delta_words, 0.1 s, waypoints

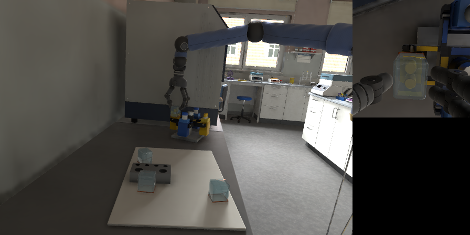R 19 282 1470, -1 100 1, 89 2 -45, 50, tips 0 -37 176, 15 36 178, -15 36 178. Base. Camera 463, 2 24 97, 100 -7 0

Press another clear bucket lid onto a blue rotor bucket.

R left 1 up 15 near 9 tipaway 0 open 1t500500500i500500500m500500500 B499500500
